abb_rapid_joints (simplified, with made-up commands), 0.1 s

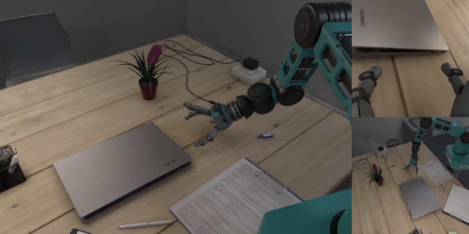R joints 10 69 102 -61 3 -22, 520 177 65, 18 85 -49, 90 7 44, 79, tips 0 -47 124, 19 85 109, 0 48 125, -19 85 109. Camera -127 442 676, 74 -23 -63, -29 -96 1
MoveAbsJ [10.4,69.0,101.8,-60.5,3.3,-21.7], v10, fine, tool0;
g_MoveTo 79.4;
Set_thumb [0.0,-46.6,124.3];
Set_index [19.3,85.3,109.4];
Set_middle [0.0,47.6,124.7];
Set_ring [-19.3,85.3,109.4];

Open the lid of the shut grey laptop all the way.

g_MoveTo 105.9;
Set_thumb [0.0,-63.6,121.8];
Set_index [19.3,86.2,108.4];
Set_middle [0.0,63.0,123.0];
Set_ring [-19.3,86.2,108.4];
